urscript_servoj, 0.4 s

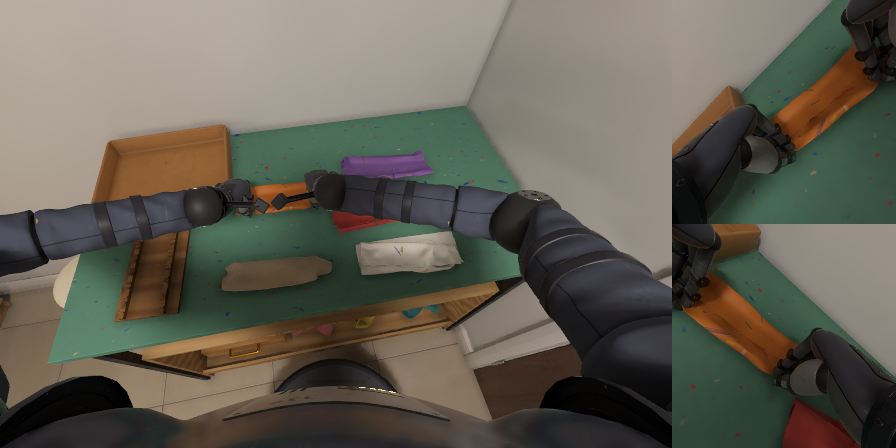R joints 59 13 -90 83 20 -60 72, 568 55 797, 8 4 -100, 96 26 9, 0, tips 15 38 126, 22 51 126, 4 49 126, -13 48 122, -28 49 109. L joints 59 53 -93 105 18 -51 81, 543 222 797, 9 -3 -100, -100 1 -9, 0, tips 15 -37 126, 22 -50 125, 4 -49 126, -12 -48 122, -28 -50 109. Torso joints 713. Base. Head 0 58. Camera 117 0 1410, 53 0 -85, 0 -100 0
servoj([1.0276, 0.2255, -1.5689, 1.4470, 0.3570, -1.0500, 1.2648]) # right
rq_move(255) # right
set_thumb([0.015, 0.038, 0.126]) # right
set_index([0.022, 0.051, 0.126]) # right
set_middle([0.004, 0.049, 0.126]) # right
set_ring([-0.013, 0.048, 0.122]) # right
set_little([-0.028, 0.049, 0.109]) # right
servoj([1.0301, 0.9203, -1.6281, 1.8276, 0.3165, -0.8934, 1.4155]) # left
rq_move(255) # left
set_thumb([0.015, -0.037, 0.126]) # left
set_index([0.022, -0.050, 0.125]) # left
set_middle([0.004, -0.049, 0.126]) # left
set_ring([-0.012, -0.048, 0.122]) # left
set_little([-0.028, -0.050, 0.109]) # left
set_torso([0.713])
set_base([0.000, 0.000, 0.0000])
set_head([0.0015, 1.0136])

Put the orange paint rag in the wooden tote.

servoj([1.0267, 0.2231, -1.5703, 1.4378, 0.3573, -1.0457, 1.2626]) # right
set_thumb([0.019, 0.076, 0.107]) # right
set_index([0.019, 0.031, 0.117]) # right
set_middle([0.005, 0.038, 0.120]) # right
set_ring([-0.013, 0.047, 0.122]) # right
set_little([-0.028, 0.050, 0.109]) # right
servoj([1.0295, 0.9144, -1.6282, 1.8138, 0.3178, -0.8878, 1.4129]) # left
set_thumb([0.019, -0.071, 0.109]) # left
set_index([0.019, -0.033, 0.118]) # left
set_middle([0.005, -0.039, 0.121]) # left
set_ring([-0.012, -0.047, 0.122]) # left
set_little([-0.028, -0.049, 0.109]) # left
set_head([0.0034, 1.0128])
